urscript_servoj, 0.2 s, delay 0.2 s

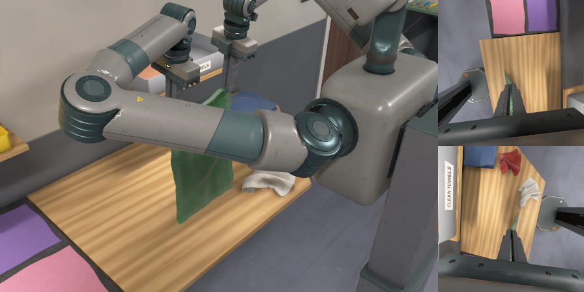R joints 118 12 -92 112 -71 86 8, 473 39 447, 15 0 -99, -99 0 -15, 4. L joints 118 54 -91 128 108 -94 -16, 472 256 446, 14 0 -99, 99 0 14, 7. Torso joints 808. Base. Camera -296 901 1015, 57 -61 -56, -73 -68 0
servoj([2.0617, 0.2172, -1.5980, 1.9509, -1.2432, 1.4935, 0.1475]) # right
rq_move(247) # right
servoj([2.0559, 0.9469, -1.5951, 2.2325, 1.8818, -1.6451, -0.2756]) # left
rq_move(241) # left
set_torso([0.808])
set_base([0.000, 0.000, 0.0000])

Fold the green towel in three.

servoj([2.0613, 0.2176, -1.5960, 1.9552, -1.2367, 1.4934, 0.1521]) # right
rq_move(255) # right
servoj([2.0567, 0.9492, -1.5944, 2.2378, 1.8900, -1.6461, -0.2720]) # left
rq_move(242) # left
